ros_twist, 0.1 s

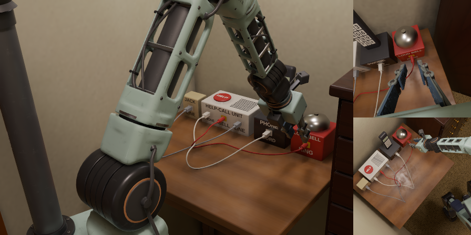R 597 239 106, 54 22 -81, 37 -93 -1, 32. Camera -122 -553 707, 37 81 -46, 89 -45 -7

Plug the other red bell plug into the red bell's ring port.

twist: {linear: {x: -0.129, y: -0.046, z: 0.161}, angular: {x: 0.00, y: 0.00, z: 0.00}}
gripper: {position: 0.059}
